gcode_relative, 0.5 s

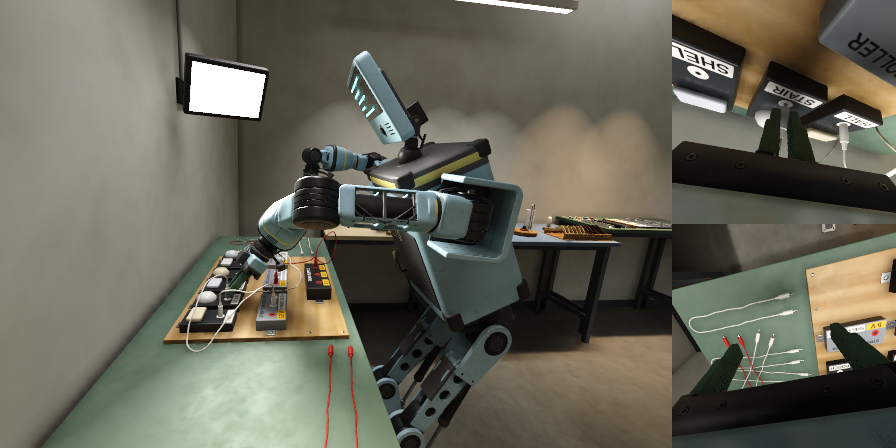R 353 -507 219, 0 0 -100, 0 100 0, 110. L 606 22 51, 61 15 -77, -25 97 0, 10. Base. Camera 454 924 443, -15 -97 -21, -99 14 5

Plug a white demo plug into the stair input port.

T2 G91 G1 X0.7 Y0.6 Z-14.0 A0.0 B0.0 C0.0 S0.0
